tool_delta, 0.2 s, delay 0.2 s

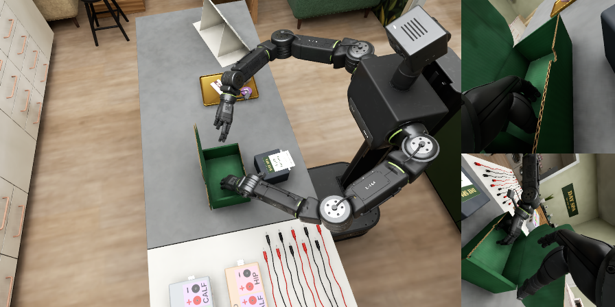R -78 967 663, -38 88 -30, 6 -30 -95, 81, tips 13 -11 103, 20 90 104, 5 90 105, -8 33 55, -18 32 50. L -38 1141 499, -1 100 1, 78 1 -63, 46, tips 13 -11 104, 17 -71 105, 3 -69 105, -11 -70 102, -23 -72 92. Base. Camera 1156, -4 86 50, 100 4 0

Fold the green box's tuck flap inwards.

R505510488500501523493t500509501i500491501m500491500r500500500l500500500 L499503512499500500499t500500501i500502500m500500500r500500500l500501500
